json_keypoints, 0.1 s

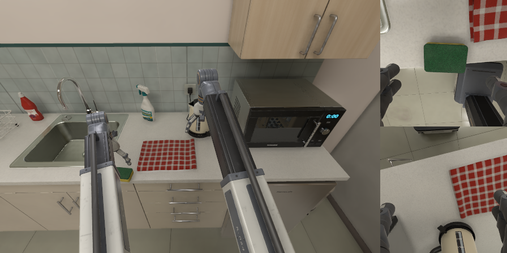R 619 48 274, 0 0 -100, 0 100 0, 126, tips 0 -75 146, 12 74 147, -12 74 147. L 495 450 125, -1 0 -100, 4 -100 0, 115, tips 0 66 146, 12 -66 147, -12 -66 147. Camera 46 15 763, 76 13 -63, 16 -99 0
{"right": {"points": [619.3, 48.1, 393.8, 619.3, -25.1, 273.9, 619.2, 121.0, 273.7], "thumb": [0.0, -74.9, 145.6], "index": [11.5, 73.6, 146.8], "middle": [-11.5, 73.6, 146.7]}, "left": {"points": [495.8, 450.5, 245.2, 498.1, 382.7, 125.5, 492.3, 517.4, 125.0], "thumb": [0.0, 66.4, 145.7], "index": [11.5, -65.5, 146.9], "middle": [-11.5, -65.5, 146.9]}}

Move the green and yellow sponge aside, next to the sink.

{"right": {"points": [619.1, 48.0, 393.8, 619.2, -25.2, 273.8, 619.1, 120.9, 273.7]}, "left": {"points": [497.7, 446.4, 223.7, 501.4, 378.0, 103.4, 494.3, 516.1, 104.1], "thumb": [0.0, 68.4, 145.7], "index": [11.5, -67.5, 146.3], "middle": [-11.5, -67.5, 146.3]}}
